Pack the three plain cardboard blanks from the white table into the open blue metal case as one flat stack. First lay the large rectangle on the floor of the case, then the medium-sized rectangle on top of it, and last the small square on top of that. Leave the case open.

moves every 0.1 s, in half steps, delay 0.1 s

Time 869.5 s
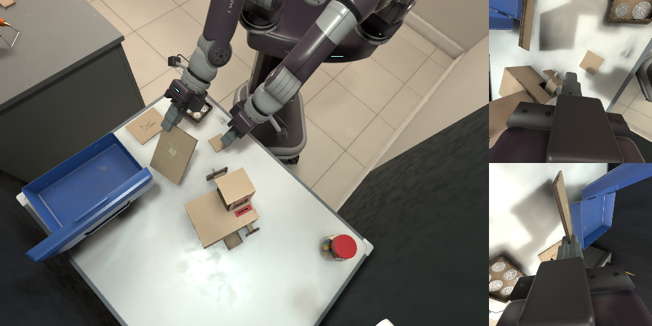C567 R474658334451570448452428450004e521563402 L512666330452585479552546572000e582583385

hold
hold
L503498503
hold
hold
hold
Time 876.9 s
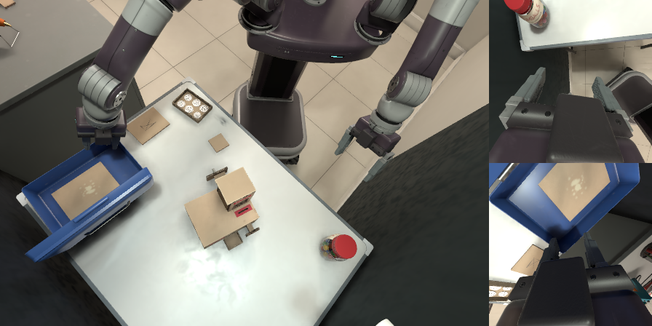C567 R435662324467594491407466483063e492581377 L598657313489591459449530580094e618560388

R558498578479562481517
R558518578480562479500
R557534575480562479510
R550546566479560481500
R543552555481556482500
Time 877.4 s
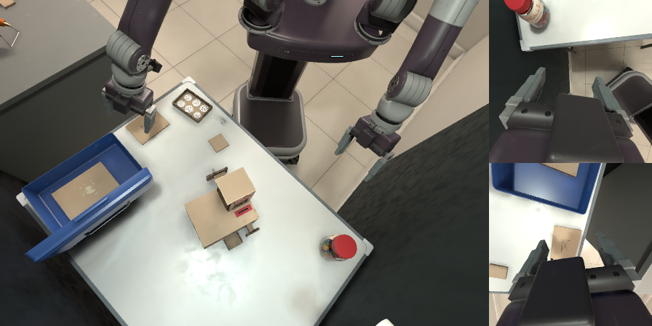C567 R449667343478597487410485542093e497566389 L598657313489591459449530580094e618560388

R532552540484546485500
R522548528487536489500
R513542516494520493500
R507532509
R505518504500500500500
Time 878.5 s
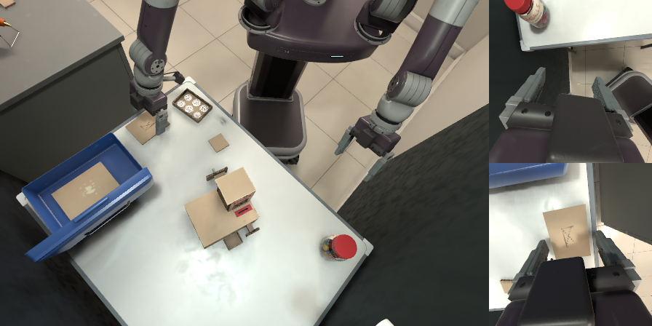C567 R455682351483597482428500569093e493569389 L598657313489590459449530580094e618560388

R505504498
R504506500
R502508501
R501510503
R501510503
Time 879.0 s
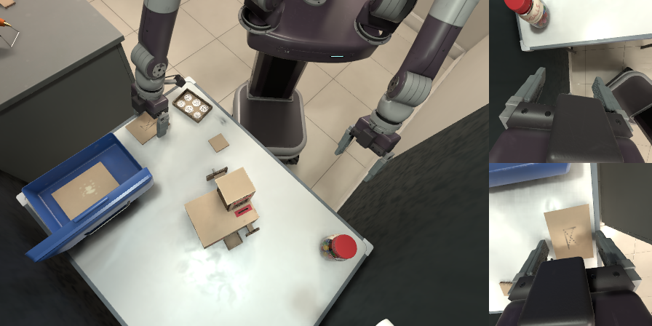C567 R456684351483597482428500569093e493570388 L598657313489590459449530580094e618560388

R502508501
R502498501
hold
hold
hold
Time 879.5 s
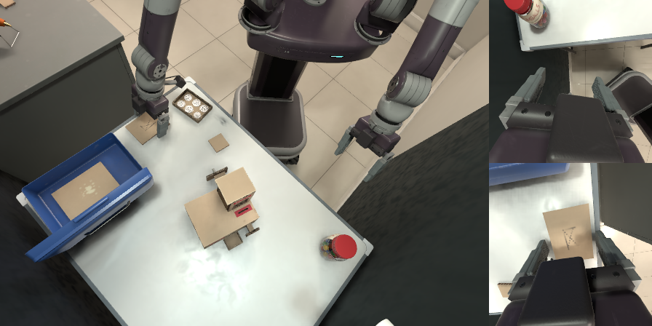C567 R456685351483597483428500569093e493571388 L598657313489591459449530580094e618561388

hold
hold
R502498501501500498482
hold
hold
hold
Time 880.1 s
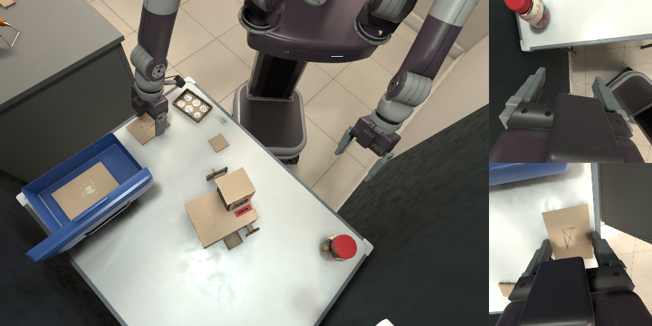C567 R456685351484597483428500569078e492571388 L598657313489590459449530580094e618560388

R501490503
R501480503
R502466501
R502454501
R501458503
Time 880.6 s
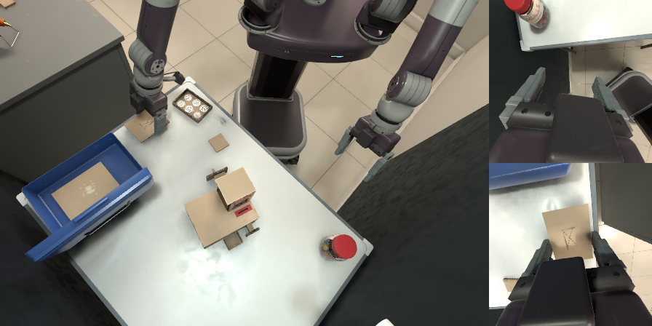C567 R456680351484597483428500569078e494568389 L598657313489590459449530580094e618560388

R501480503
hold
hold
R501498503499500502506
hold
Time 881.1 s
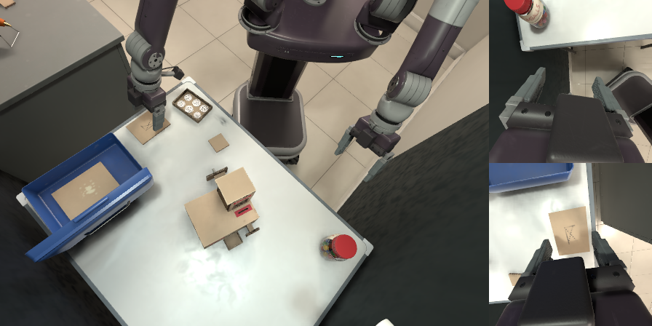C567 R456676351484597483428500569079e496566391 L598657313489590459449530580094e618560388

hold
R502498501500500500510
R502498501500500500508
R502502501500500500513
R501514503
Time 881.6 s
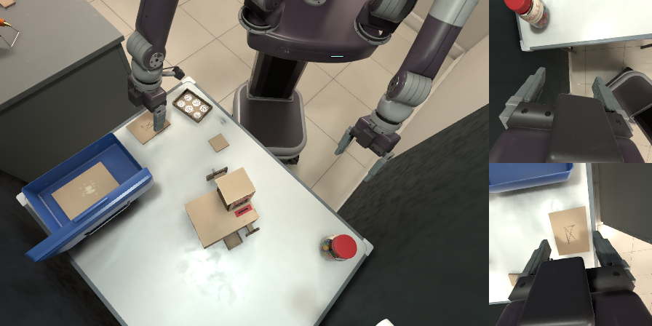C567 R456676351483597483428500569083e496565391 L598657313489590459449530580094e618560388

R499524504498500499510
R499524504
R500518504499500502500
R501508503
hold
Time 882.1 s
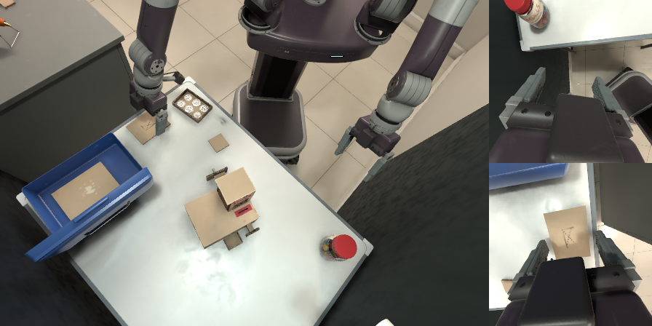C567 R456682351483597482428500569094e493569389 L598657313489590459449530580094e618560388

R502498501
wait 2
R504500500500502500500
R507504498
R506506500
R504508501
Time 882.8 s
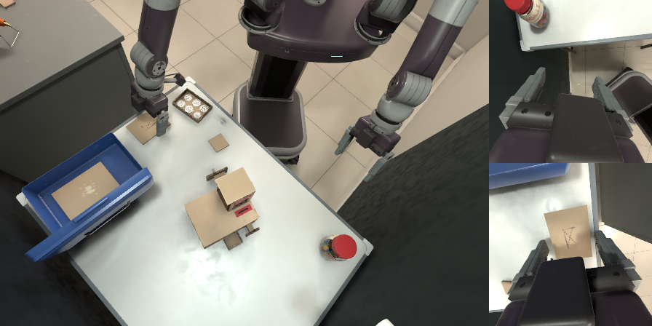C567 R456683351483597482429500570094e493569388 L598657313489590459449530580094e618560388

R502510501
R502508501
R501506503
R502498501
hold
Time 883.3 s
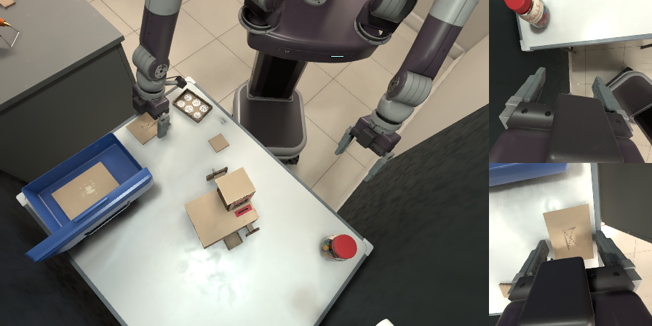C567 R456685351482597483429499570093e493571388 L598657313489590459449530580094e618560388

hold
hold
hold
hold
R501498503500500500481
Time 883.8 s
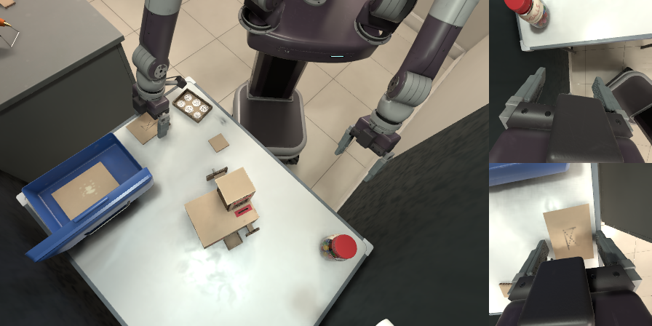C567 R456685351483597483429500570094e493571388 L598657313489590459449530580094e618560388

hold
hold
hold
R502496501
R502486501
R502474501
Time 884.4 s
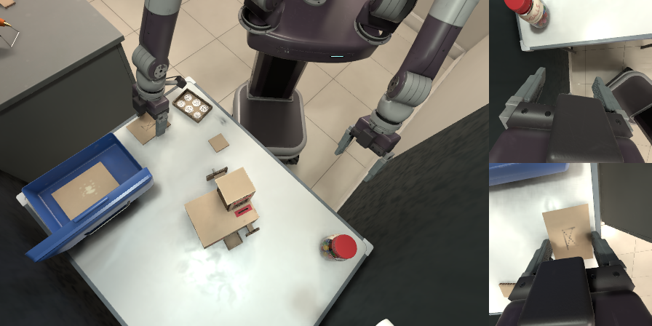C567 R456685351483597483429500570078e493571388 L598657313489590459449530580094e618560388

R501462503
R501454503
R501466503
hold
hold
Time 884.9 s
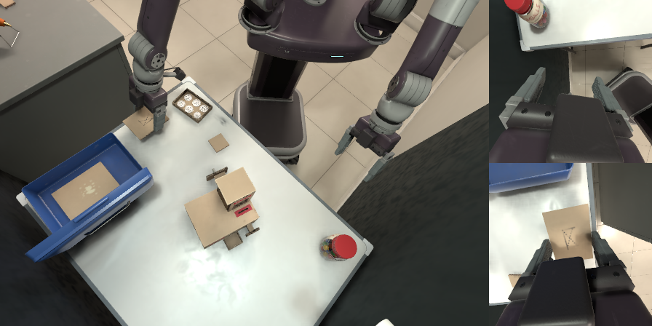C567 R457676351483597483429500570078e496565391 L598657313489590459449530580094e618560388

hold
hold
hold
R495468490497500503500
R486442475493502508500
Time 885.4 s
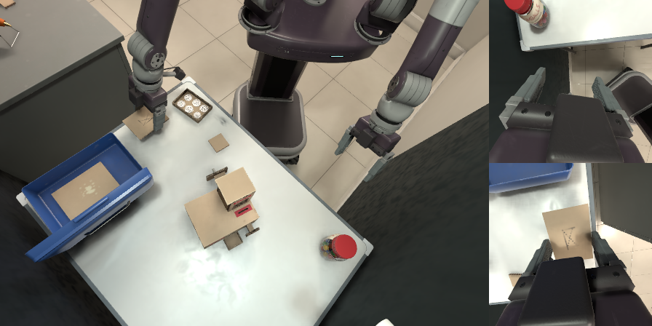C567 R456676351483597483429500570078e496565391 L598657313489590459449530580094e618560388

R472438455490502509500
R460446436489502511500
R455460423489502511500
R452472418490502509500
R449482414490502509500
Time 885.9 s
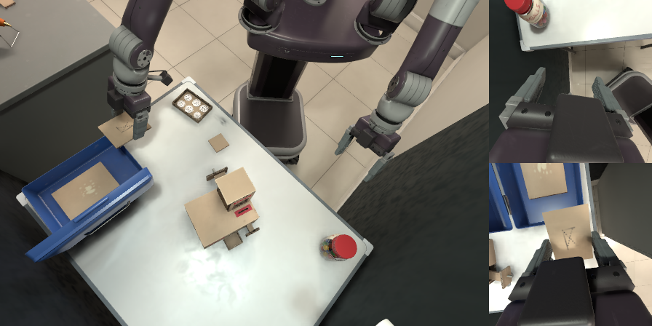C567 R447662334474593475430500572078e498564390 L598657313489590459449530580094e618560388

R449490414489502511500
R449502416489502511500
R449510416489500511500
R452522418489500511500
R457530423489502511500
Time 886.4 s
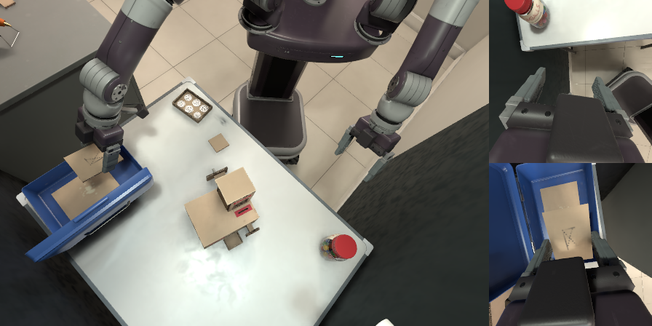C567 R433662311466589468431500572078e492579379 L598657313489590459449530580094e618560388

R465540441489502511500
R475542460490502509500
R487536478493500506500
R495530490
R501518498
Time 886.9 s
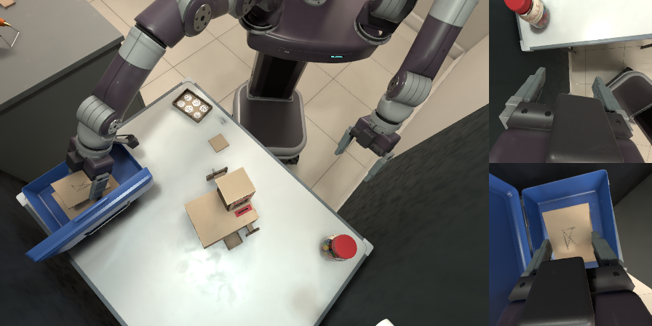C567 R425672298460584463432500573078e488597371 L598657313489590459449530580094e618560388

R501508503
hold
hold
hold
R502500501
R502504501
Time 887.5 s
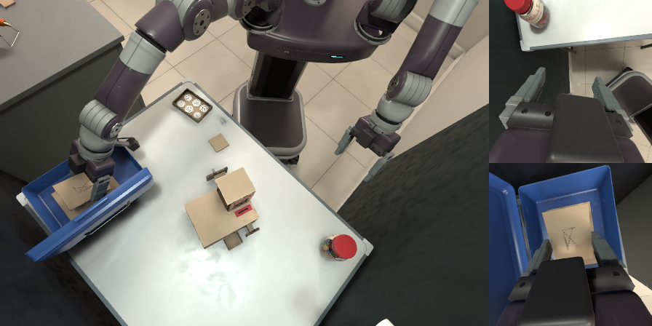C567 R425674298460584463432500573078e487599370 L598657313489590459449530580094e618560388

R503506503
R503508503
R501508503
R502510501
R502510501
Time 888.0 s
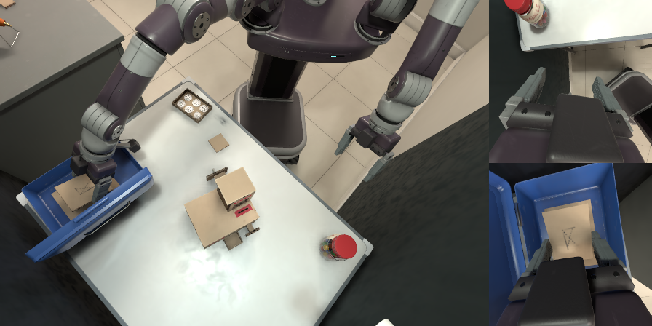C567 R425677298460584463432500573078e487600370 L598657313489590459449530580094e618560388

R502508501
R499506502
R499510502
R501512503
R501512503
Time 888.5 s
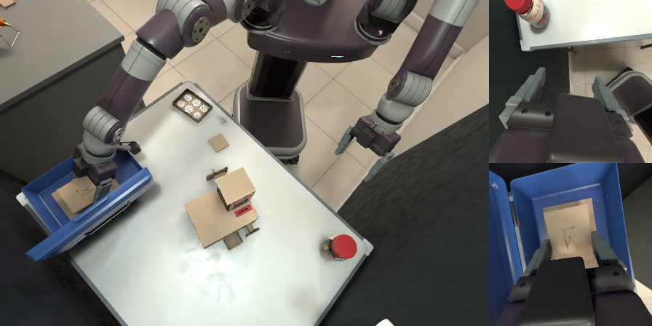C567 R425680298460584463432500573078e487603369 L598657313489590459449530580094e618560388

R503512503
R503510503
R503510503
R503512503
R502498501500500500500
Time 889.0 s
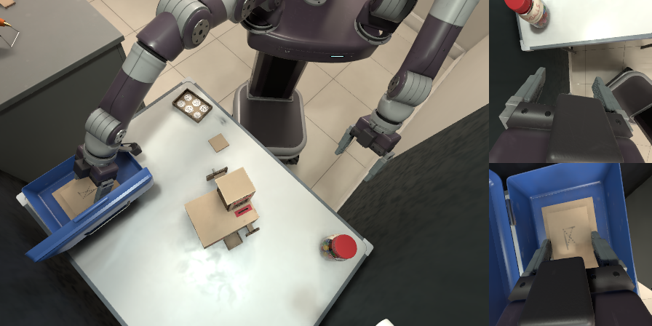C567 R425681298460583462432500573078e487604369 L598657313489590459449530580094e618560388

hold
hold
R501498503
hold
hold
R503498503500500500512
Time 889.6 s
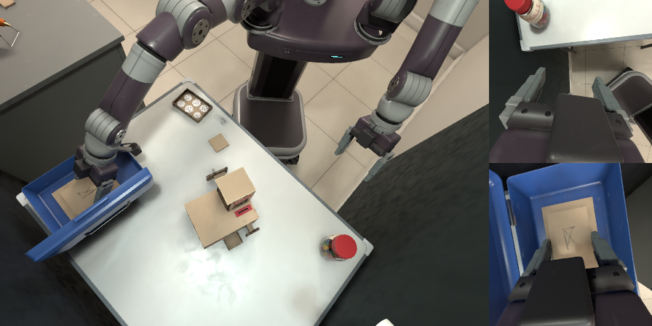C567 R425681298460584462432500573078e487604369 L598657313489590459449530580094e618560388

hold
hold
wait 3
R501466520
R505434538
R520418553
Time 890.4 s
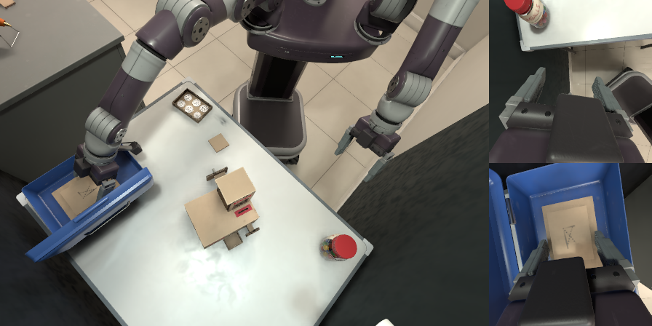C567 R425679299460584463432500573090e487601370 L598657312489591459449530580094e618560388

R540426558501494498500
R555442553503478499500
R566460547503460499497
R576472546501450498500
R588476549500446500495
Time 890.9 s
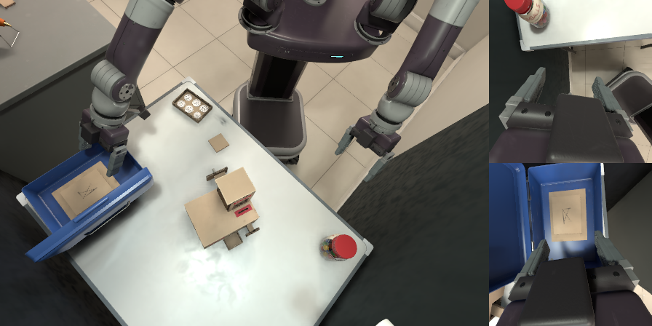C567 R436663313466584457421500562087e493576381 L598657313489591459449530580094e618560388

R598484551500446500500
R605492551499446497495
R608500548499444497500
R609506546501444498496
R609514544501446498500
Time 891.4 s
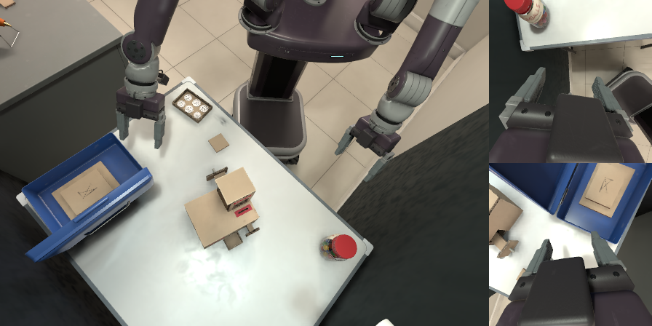C567 R461660326491584446401500517077e501564394 L598657313489591459449530580094e618560388

R610520542501444498497e526502521 Le500498500
R610526538501442498500
R609530535501442498500
R596532528501444498500
R579534522501450498500
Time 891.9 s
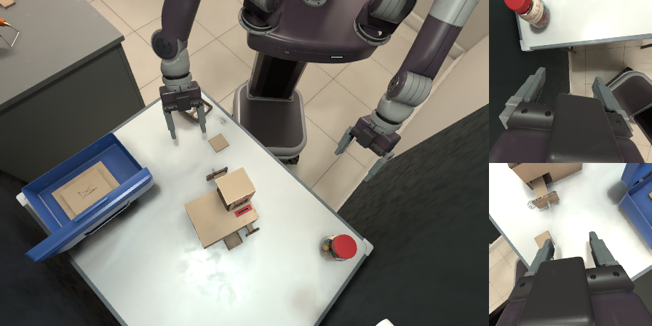C567 R490667336518584449406500466070e507564398 L598657313489590459449530580094e618560388

R565538514501466498500
R555542508499484497500
R538538502
R523530496
R511518498
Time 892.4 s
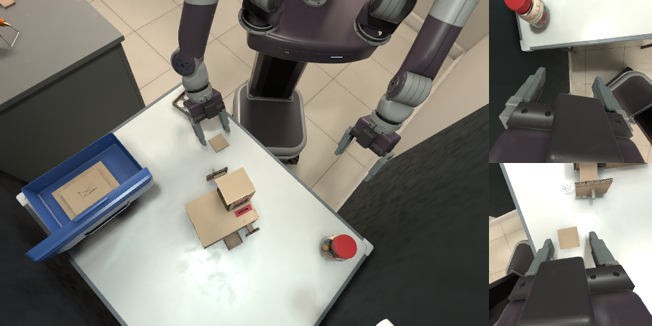C567 R506678339532584456418501443070e508570393 L598657313489590459449530580094e618560388

R504506500
R502500501
hold
hold
hold
R503500503499498502500
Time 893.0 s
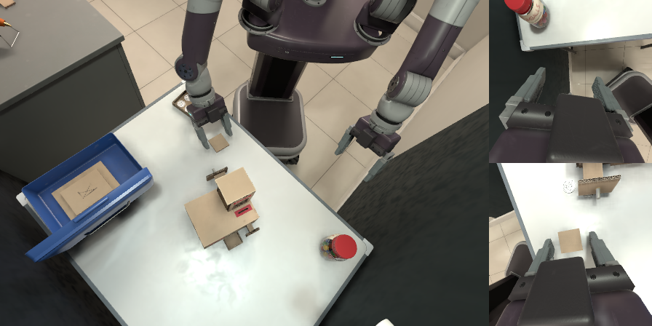C567 R508681338532584456418501443070e508572392 L598657313489590459449530580094e618560388

R505504504
R506506502
R504508501
R501508503
R501510503
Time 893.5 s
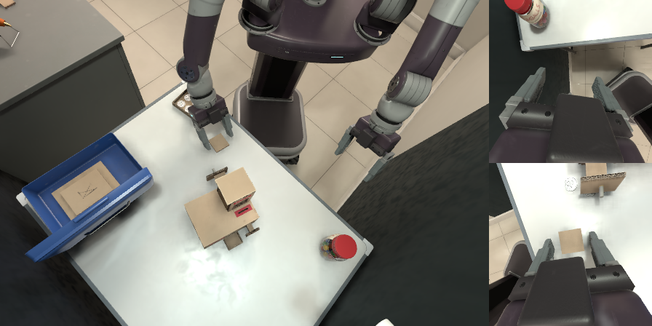C567 R508683338532584456419500442070e508573392 L598657313489590459449530580094e618560388

R501510503
R502508501
R502498501
hold
hold
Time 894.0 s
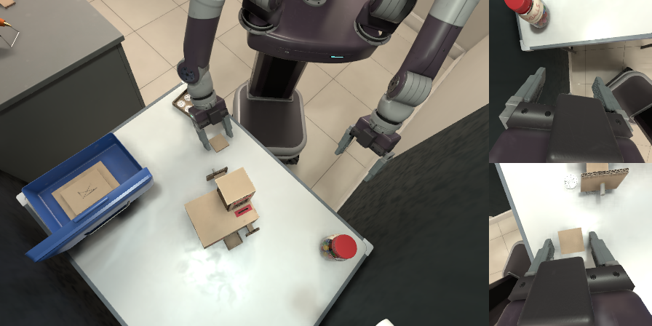C567 R508684338531584455419500442070e508575391 L598657313489590459449530580094e618560388

R501498503
hold
hold
R499498502500500500472
hold
hold
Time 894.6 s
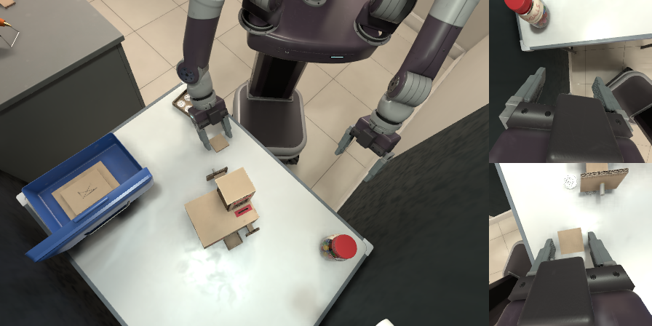C567 R508684338531584456419500442050e508575391 L598657313489590459449530580094e618560388

hold
R502494501
R502484501500500500496
R501472503
R501458503
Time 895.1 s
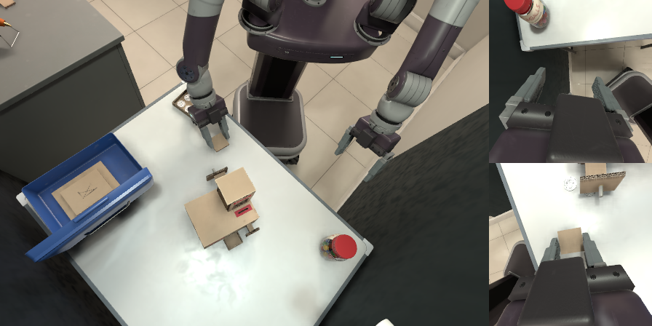C567 R508682338531584456418500442046e508574392 L598657313489590459449530580094e618560388

R502456501
R504472501
hold
R500498500
hold
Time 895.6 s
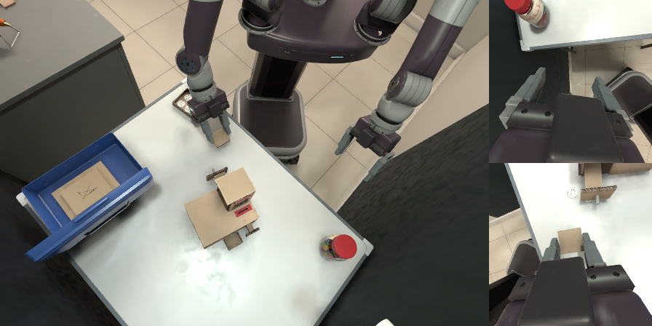C567 R508675338532584456419500442046e511568395 L598657313489590459449530580094e618560388

hold
R470488506
R439478509
R420476502500502500500
R416476491502510501500
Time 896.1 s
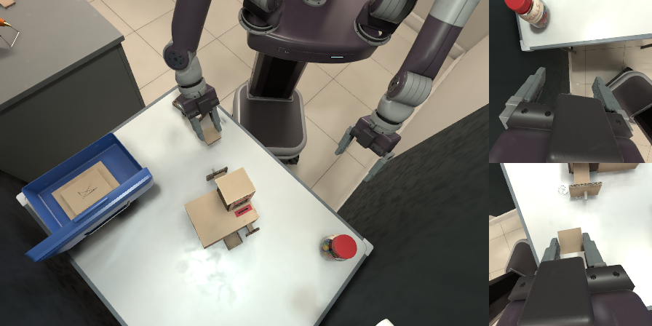C567 R500672339532584455419500442046e507568396 L598657313489590459449530580094e618560388

R415478480502524501500
R418482475499538502500
R412482466499548502500
R405482462499554502500
R403484456499556502500
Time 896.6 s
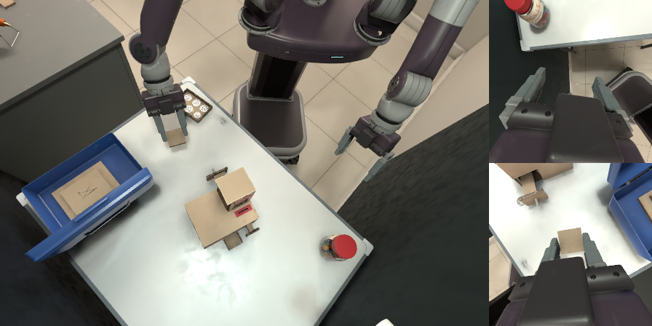C567 R475667332517584449405501469046e500569396 L598657313489590459449530580094e618560388

R403486452499554504500
R404488448499554504500
R407490447499556502500
R407494445499556502500
R409496446499558504500
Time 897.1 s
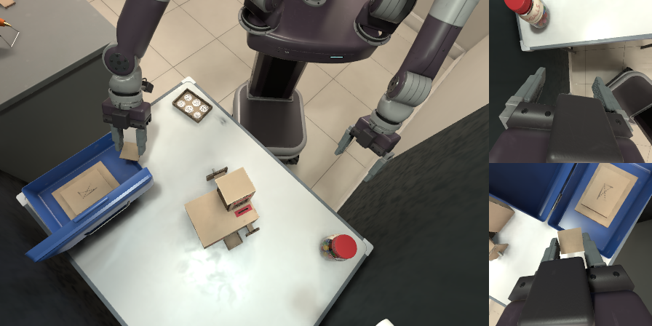C567 R449665319490584447402500519046e494573390 L598657313489590459449530580094e618560388

R414502444499560504500
R423506445499560502500
R437512452497556503500
R451516460497548503500
R465522463499530504500
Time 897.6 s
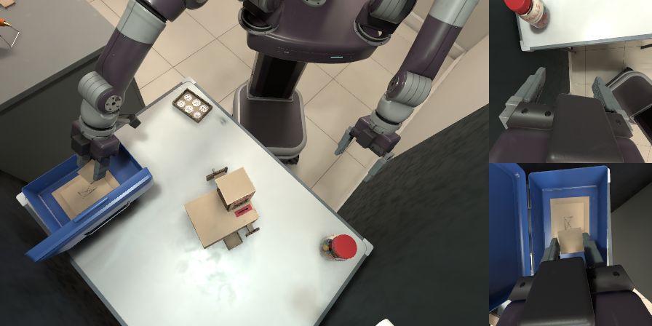C567 R428667305465584459425500566046e489586377 L598657313489590459449530580094e618560388

R475528465499514502500
R487530472499506502500
R499526480
R504514489
R503504497
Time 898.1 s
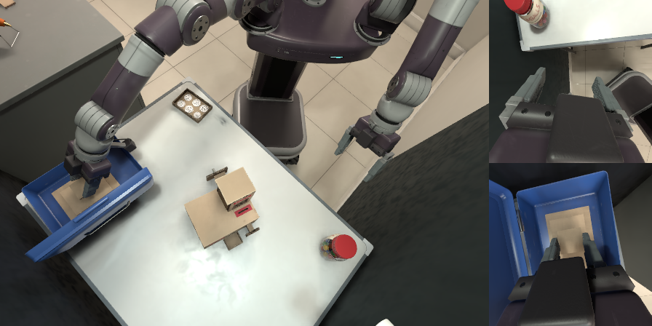C567 R423675297459584464432499574046e487602370 L598657313489590459449530580094e618560388

hold
hold
hold
R504500501
R502504501
R502508501498500499500
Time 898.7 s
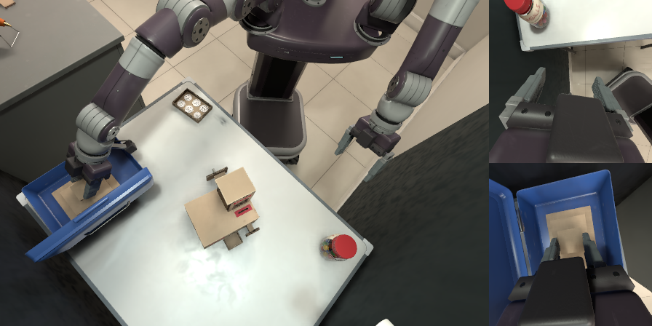C567 R423676297459584463432499574046e487603370 L598657313489590459449530580094e618560388

R502508501
R502508501
R502508501500498500500
R502508501
R501508503
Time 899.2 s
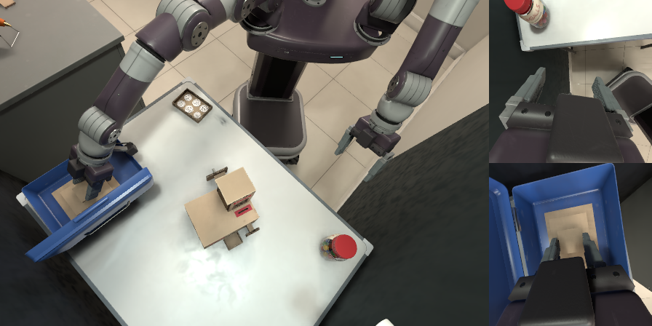C567 R423679297460584463432500573046e486606369 L598657313489590459449530580094e618560388

R503508503
R503508503
R501498503500500500500
hold
hold
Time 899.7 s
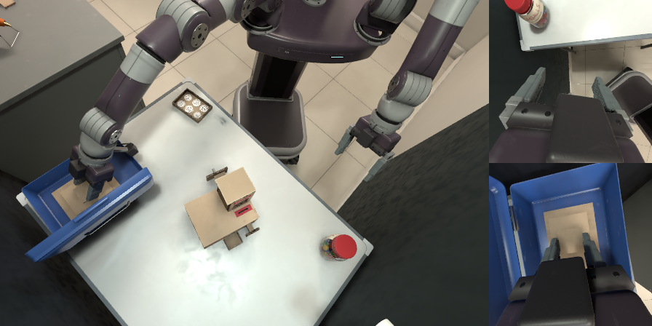C567 R423680297460583462432500573046e486607369 L598657313489590459449530580094e618560388

hold
R504498501
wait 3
R501496503501500498512
hold
hold
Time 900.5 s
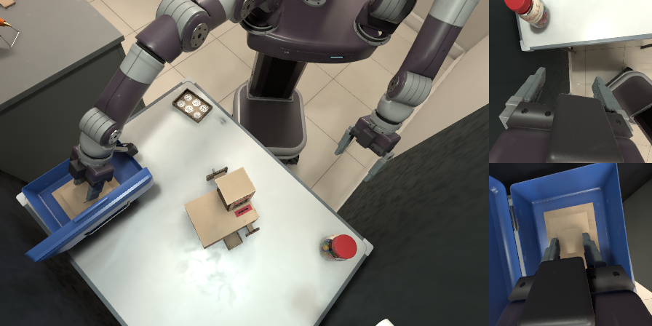C567 R423680297461584462432501573051e486607369 L598657313489590459449530580094e618560388

hold
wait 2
R515476516
R528456532499500502503
R537436542
R542428548500500500517
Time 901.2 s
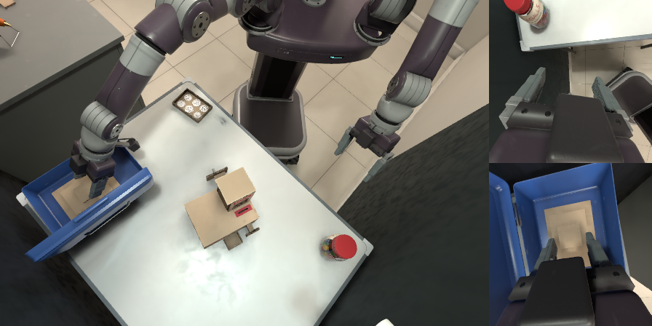C567 R426676300460584462432500573059e488598371 L598657312489591459449530580094e618560388

R543426551
R543428551503500499515
R545430551
R546432552501500498503
R549438557
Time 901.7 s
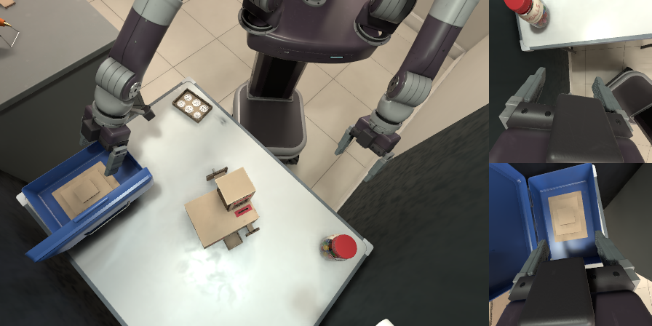C567 R437657313460584462432500573091e497574382 L598657313489591459449530580094e618560388

R548452559
R538490547
R525524529
R512524513
R507508505
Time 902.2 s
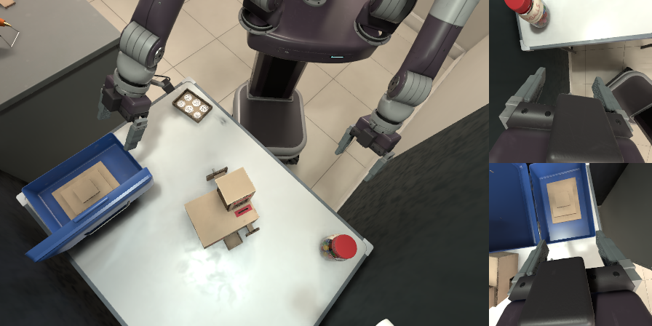C567 R447651325460584462432501573094e504562391 L598657313489590459449530580094e618560388

R503498503
hold
hold
hold
hold
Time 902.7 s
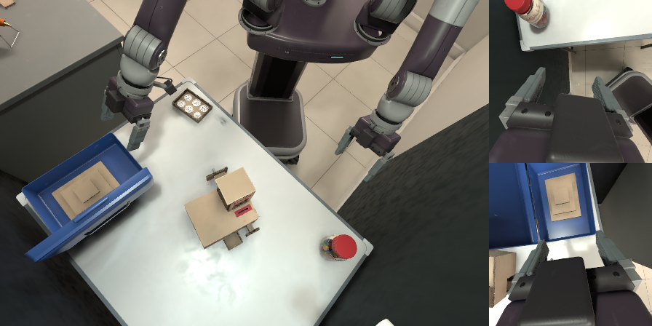C567 R447652326461584462432501573094e504563391 L598657313489590459449530580094e618560388

hold
hold
hold
hold
hold
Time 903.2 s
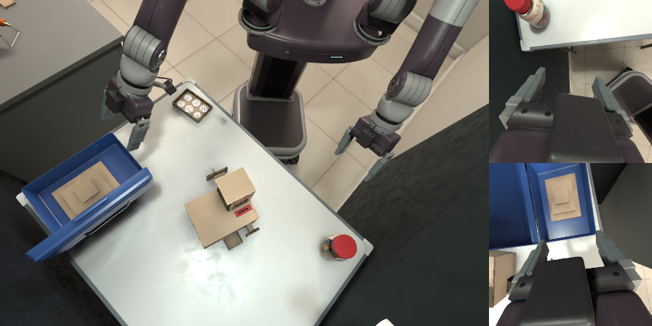C567 R447652326461584462432501573094e504563391 L598657313489590459449530580094e618560388

done
